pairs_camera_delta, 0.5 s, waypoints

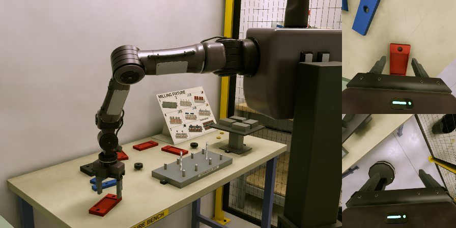R 630 -19 1677, -2 97 25, 95 -6 30, 110. L -229 292 1294, -2 97 25, 93 11 -35, 72. Base. Camera 1500, 1 -97 -25

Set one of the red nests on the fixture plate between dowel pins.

R: position x=+0 y=+0 z=+0 | L: position x=+1 y=+26 z=+5 rotation rx=-0.2 ry=-0.4 rz=-0.3 | base forward=+0 left=+0 turn_left=+0.0
